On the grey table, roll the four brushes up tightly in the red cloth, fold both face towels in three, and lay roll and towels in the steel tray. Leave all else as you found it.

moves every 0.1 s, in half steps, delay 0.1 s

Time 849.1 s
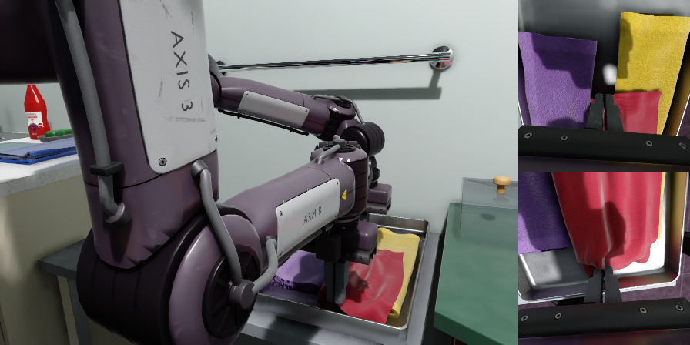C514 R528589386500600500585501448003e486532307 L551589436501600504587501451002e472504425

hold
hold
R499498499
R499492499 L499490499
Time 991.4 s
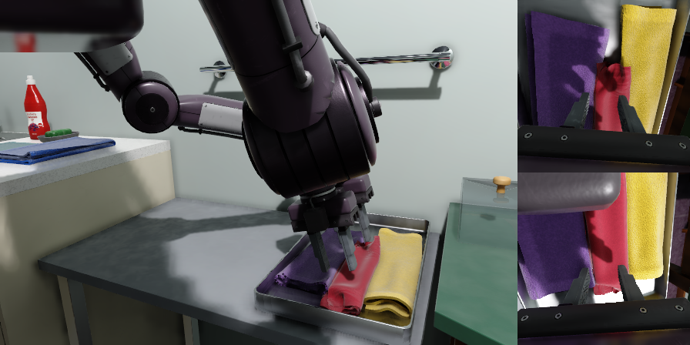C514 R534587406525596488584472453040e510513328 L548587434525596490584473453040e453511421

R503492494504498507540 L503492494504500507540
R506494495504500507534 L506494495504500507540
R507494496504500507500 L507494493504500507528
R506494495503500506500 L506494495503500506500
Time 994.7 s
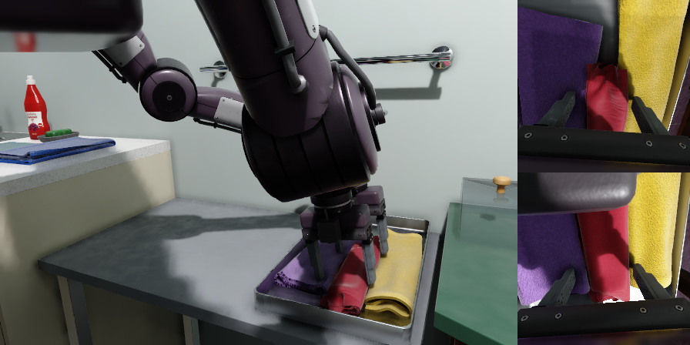C514 R536592404515599492587483453081e511514326 L551592432517598494586482452079e462506420

R500498497500500500496
R500498497
R499498499500500500496 L497498497500500500496
hold
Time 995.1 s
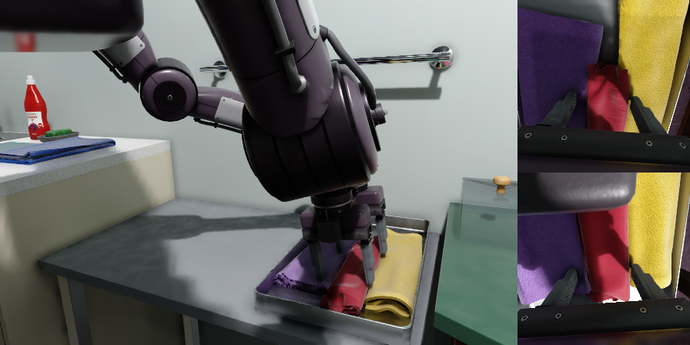C514 R536592404515599492587483453073e510513326 L551592432516598494586483452073e462506420

R499500499500500500496 L497498497500500500496
hold
R500498497500500500496 L499498499500500500496
hold
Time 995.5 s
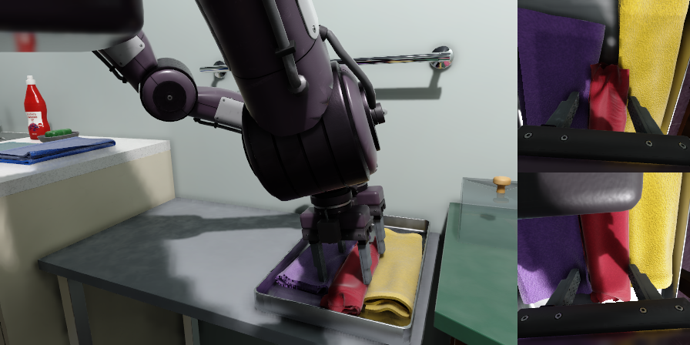C514 R536592405515599492587483453065e510513326 L551592432516599494586483452066e462506420

R499498499
R496498501499500496500 L496496498499500496500
R493496501498500491500 L493496501498500491500
R491496502496500490500 L490496504496500490500
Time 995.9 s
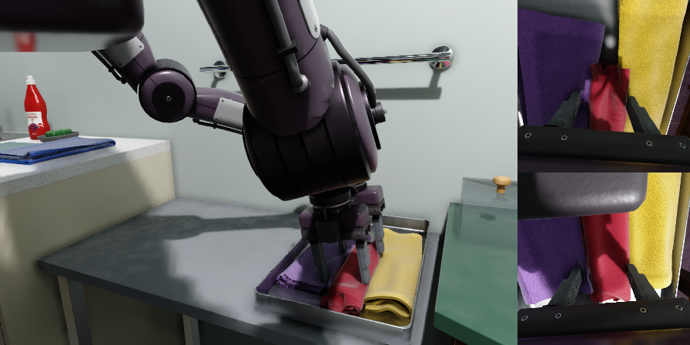C514 R536592405517598491586481453065e510513327 L551592432518598493585481452066e461507420

R491496502496500493500 L489496502496500493500
R494498500
L497500500499500499500
hold
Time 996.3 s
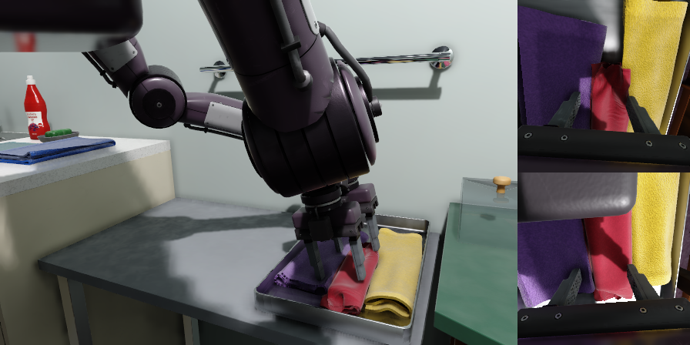C514 R535591405521597489585476454065e511513328 L549591433522597491585476452065e457509421

L499498499
R499498499499500499496 L499496499500500500496
R499498499
hold
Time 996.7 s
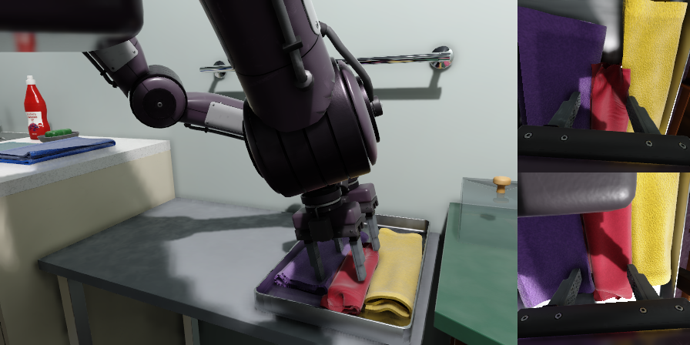C514 R535591405521597489585476454065e511513328 L549591433522597491584476452066e457509421

hold
R500498497503500500496
L497498497501500499496
R500500497500500500496
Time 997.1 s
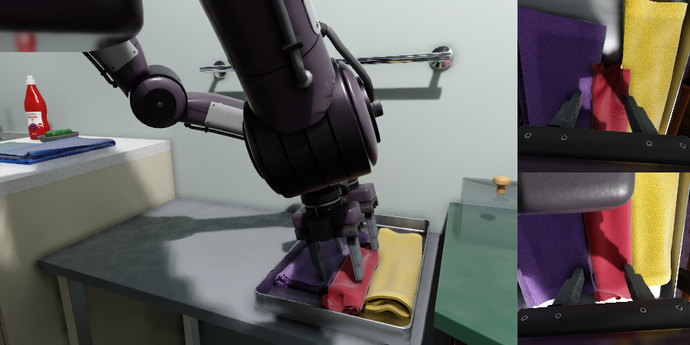C514 R535591405521597490585476454057e511513327 L549591433522597491584476452058e457509421

R499500499 L499500499500500500496
hold
hold
hold
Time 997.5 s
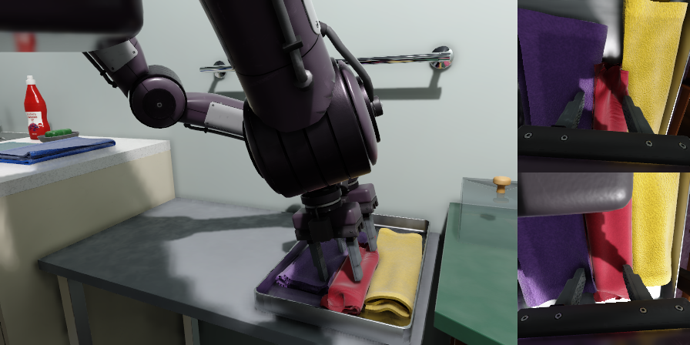C514 R535591405521597489585476454053e511513328 L549591433522597491584476452054e457509421

R496496498499500496500 L496496498499500496500
R493496501495500491500 L493496498495500491500
R491496502495500488500 L490498501493500490497
R493496501496500490500 L491498502496500490497
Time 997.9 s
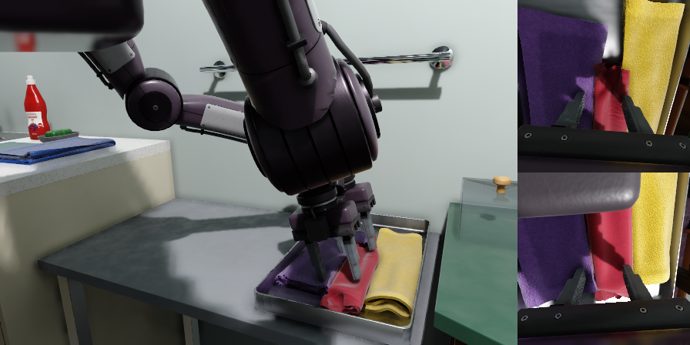C514 R534591406525596487584471454053e511512329 L549591433526596488583471453054e455510421

R496498498497500494500
L497498497499500499500
hold
hold
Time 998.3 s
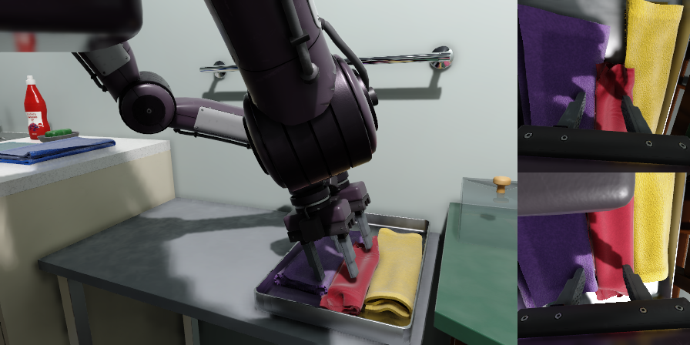C514 R533591406529595485583467455053e511512330 L548591434530595487582468453051e452511422

R499498499500500500496 L499498499500500500496
hold
L499498499500500500496
R500500497500500500496
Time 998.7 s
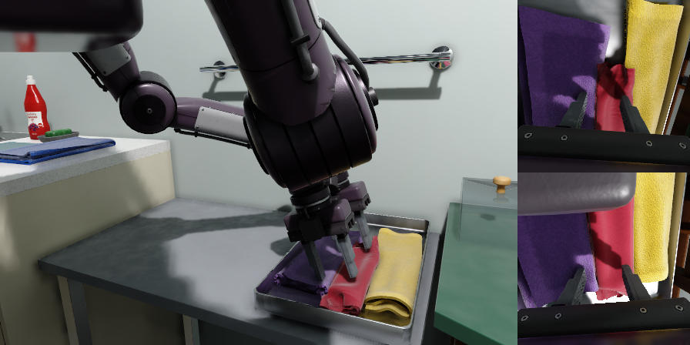C514 R533591406529595485583467455049e511512330 L548591434530595487582468453043e452511422

R500498497500500500496
R499498499500500500496
R499498499500500500495
hold
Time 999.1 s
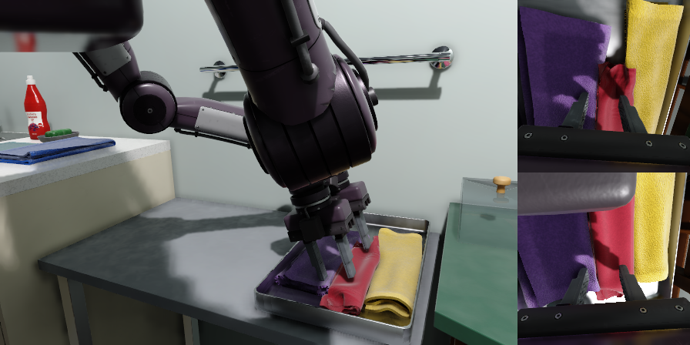C514 R533591406529595485583467455040e511512330 L548591434529595487582468453043e452511422

L499498496500500497497
R496498498497500494500 L497498497497500494497
R493498501496500490500 L493498501496500490500
R493498501495500488500 L491496502494500487500
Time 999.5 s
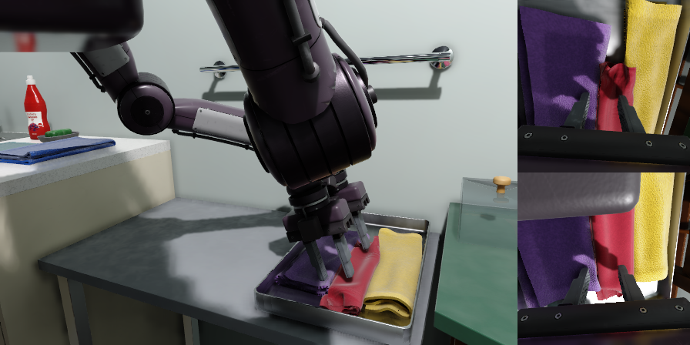C514 R533591406531594484582465455040e511512331 L548591434532594486581465454040e451512422

R494498500495500488500 L491498502495500488500
R497498500498500491500 L496498501496500493500
R499498499 L497498497
hold
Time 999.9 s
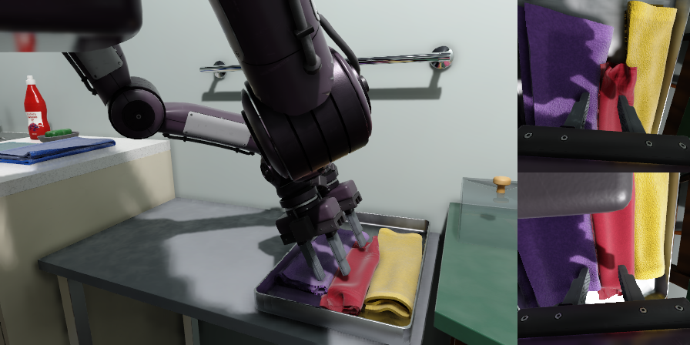C514 R532591407538591481579458456040e511510333 L546591435539590482579458455040e446513422

hold
hold
R499498499
R499494499 L499494499
R500488497 L500488497
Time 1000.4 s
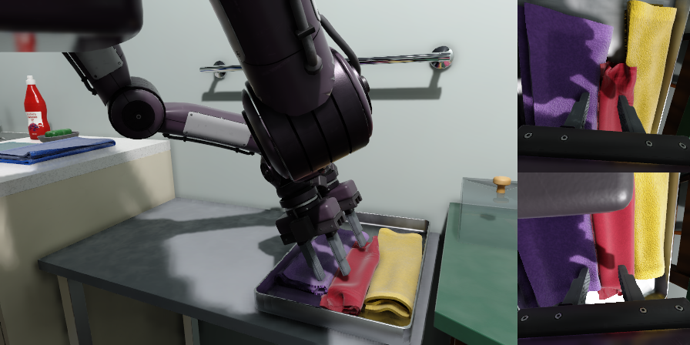C514 R532591407538591481580458456040e511510333 L546591434539591482579458455040e446513422

R502486496 L500486497
R502486496 L500486497
R500488497 L500488497
R500490497500500503540 L503490497503500503540
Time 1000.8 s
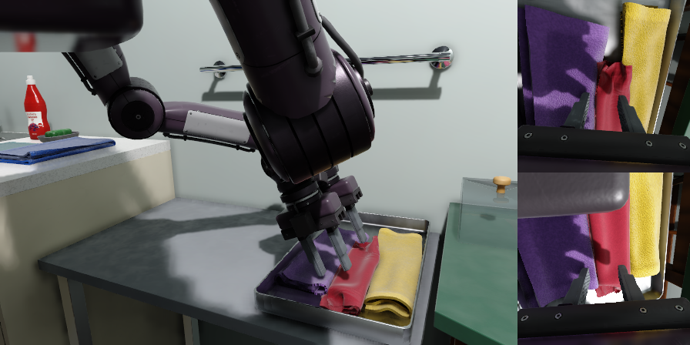C514 R532588407538591481580458457040e511511332 L547588434539591482579458455040e446514422

R503494494502500509540 L504494496505500509540
R506498495506500513540 L505496493506500513540
R507498493508500515540 L506498492506500513540
R507498493507500510537 L506498492508500512533
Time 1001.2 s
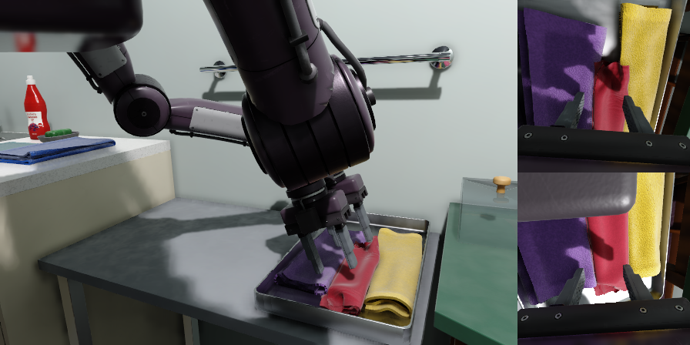C514 R533587406532593483582464456054e511512330 L547587434533593485581464454055e449512422

R506498495505500509500 L505498493507500510500
R506500495504500510500 L505498493504500510500
R507500493505500512500 L505498493504500510500
R507498493507500510500 L505498493507500510500
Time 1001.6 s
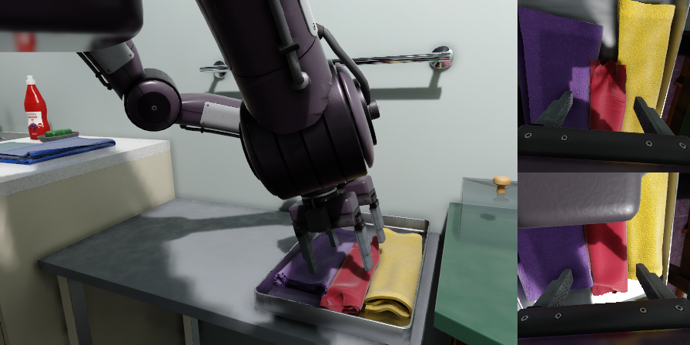C514 R535587405523596488585473454091e510513327 L549587433525596489584473453088e454510421

R509498495505500509500 L505498493507500510500
R507498493505500509500 L506496492505500509500
R506498495505500512500 L505498493505500512500
R504500496508500515500 L503498494508500515500
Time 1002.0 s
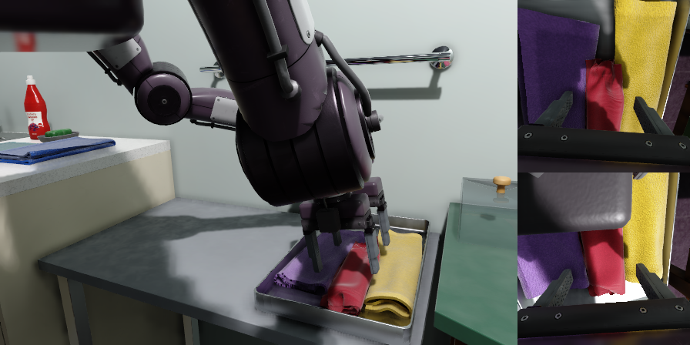C514 R536587404517598491586481453091e509514325 L551587432518598493585481452088e459508421

R503498497509500516500e498498504 L503498494509500516500
R502498496505500512500 L500498497507500510500
R500498497 L499496496
R499500499 L496498498
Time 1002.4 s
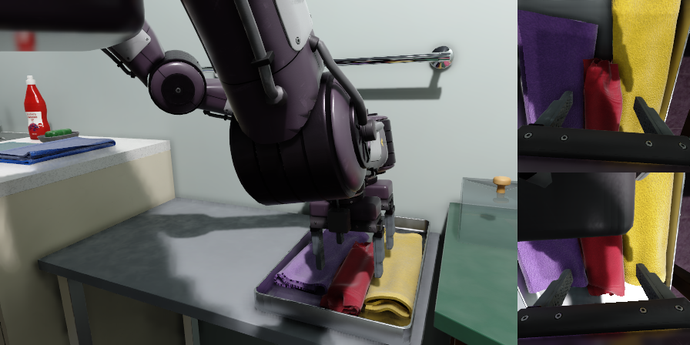C514 R538587404506600496588493453091e508515325 L552587431508600499587492451088e466503420

R499502499 L496500498500500500500
R499504499 L497504500
R500506497501500501500 L499506499501500501500
R500508497 L499508499
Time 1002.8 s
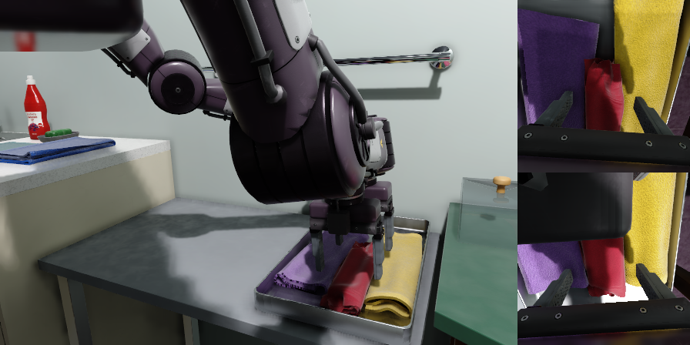C514 R537588404506600496588493453091e508515325 L551588431508600499587493451088e466503419

R499510499 L497508497
R499510499 L497508497
R499510499 L497508497
R499510499 L497510500
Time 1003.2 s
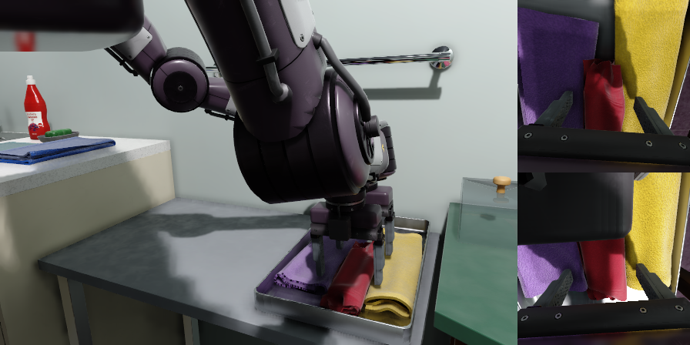C514 R538591404506600497588493453091e509514325 L551591431507600499587493451088e467502419

R499508499 L497508500500500503500
R499506499 L497506497
R499502499
R499500499 L496500498
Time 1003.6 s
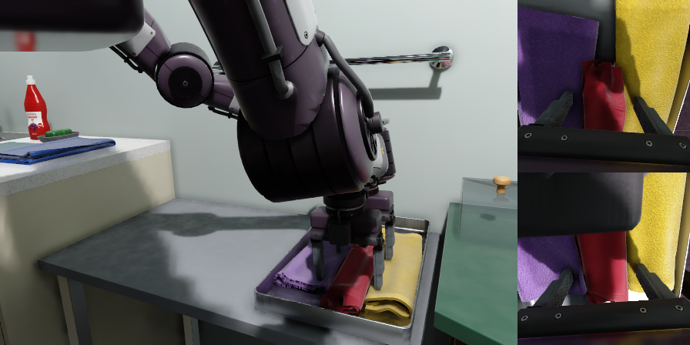C514 R538593404506600497588493453091e510514325 L552593431506600499587494451088e469500419

hold
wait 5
R499498499500500500496 L496498498501500499496
hold
hold
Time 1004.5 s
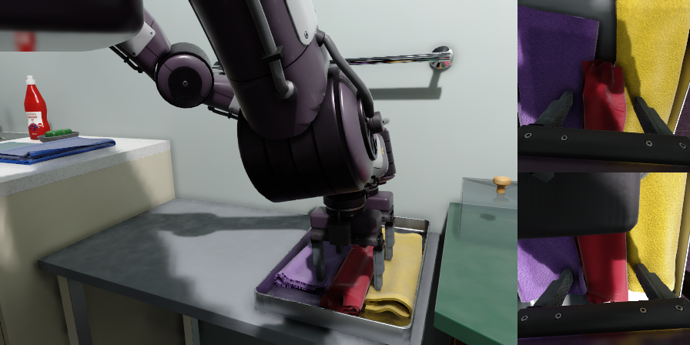C514 R538593404506600497588493453091e510514325 L552593431506600499587494451088e469501419

hold
hold
L497496500500500500496
hold
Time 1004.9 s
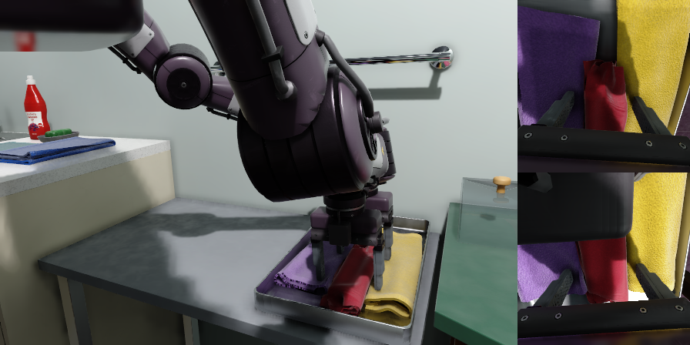C514 R538593404506600497588493453091e510514325 L551593431506600500587494451084e469501419

L497498497499500499496
R499498499500500500496 L497498497
hold
R499500499500500500496
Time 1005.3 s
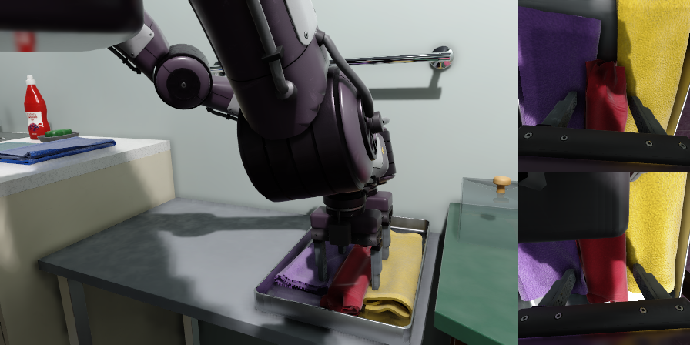C514 R538593404506600497588494453083e510514326 L551593431506600499587494451076e469501419

hold
R497498497 L496498498
R494498500501500501500 L493498501500500500497
R493500501 L490498501
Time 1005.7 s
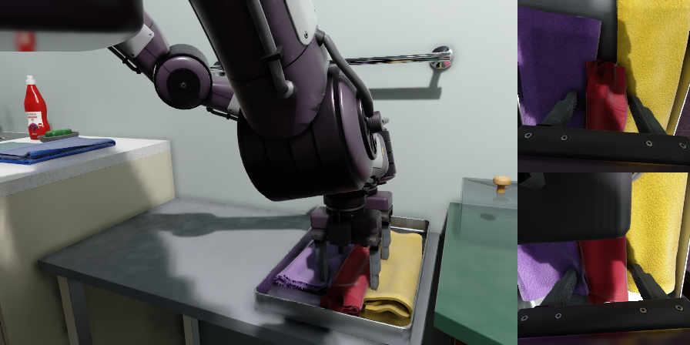C514 R538593404505600497588494453079e510514326 L551593431507600499587494451076e469501419

R491500502501500501500 L490496501
R491500502501502501497 L490498501
hold
R499498499
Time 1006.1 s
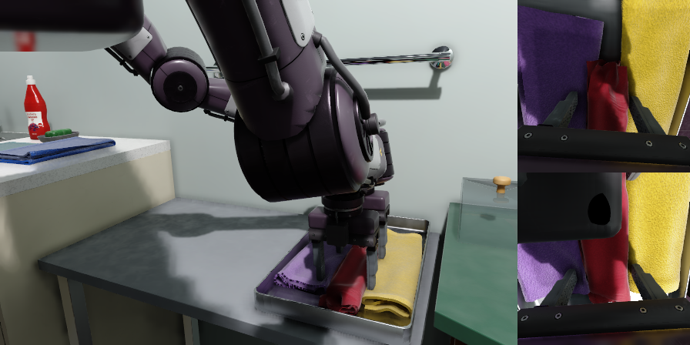C514 R536593405504600498588495452079e509514326 L550593432506600499587494451073e467502419

R500498497500500500496 L497498497501500501496
hold
R499498499501500499496 L497496497500500500496
R499498499
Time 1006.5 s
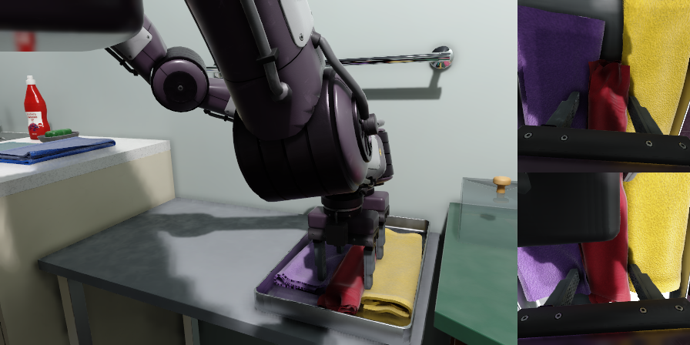C514 R536593405504600498588495452072e509514326 L550593432506600500587495451069e467502419

R499498499500500500496 L497498497500500500496
hold
hold
R497498500 L496496501500500497500
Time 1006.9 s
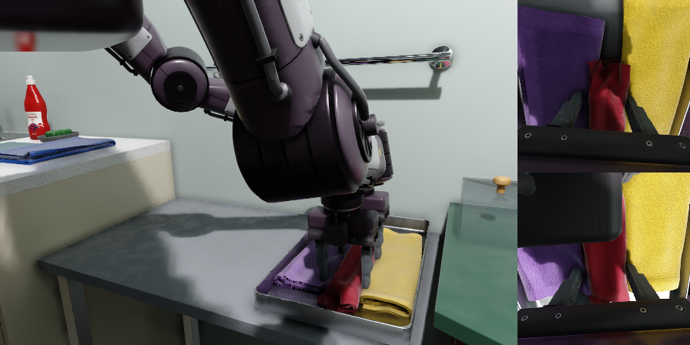C514 R536593405504600498588495452065e509514326 L550593431506600499587495451061e467502419

R493498501500500497500 L493496501499500496500e487512501
R491498502499500496500 L489498502
R493498501497498497500 L489498502497498497500
R494498500 L493498501
